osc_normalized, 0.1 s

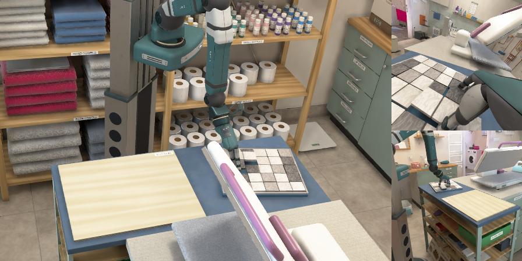R 492 -252 909, 32 19 -93, 50 -87 0, 62, tips 16 -5 125, 15 99 126, 7 45 62. Base. Camera 907 -1768 2099, -30 77 -57, 90 42 10

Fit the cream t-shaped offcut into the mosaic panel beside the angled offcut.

[0.002, 0.002, 0.002, 0.000, 0.000, 0.000, 0.02, 0.000, 0.000, 0.000, 0.000, 0.000, 0.000, 0.000, 0.000, 0.000, 0.000, 0.000, 0.000]
